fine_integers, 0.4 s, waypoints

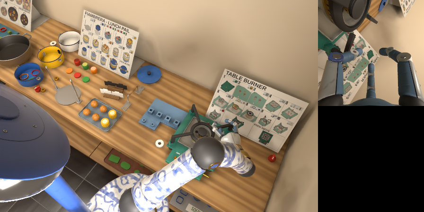R 585 -114 1052, 69 66 -29, 18 23 96, 46, tips 0 -31 146, 27 15 146, -26 15 147. Base. Camera -102 -197 2079, 49 31 -81, 54 -84 1
58469,-11416,105173,8148,20297,14826,4581,0,-3121,14628,2670,1538,14638,-2650,1550,14672,0,0,0

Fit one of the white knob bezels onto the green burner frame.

54998,-5714,105613,9063,22921,12170,5707,0,-3731,14629,3279,1901,14642,-3272,1905,14675,1,-3,0
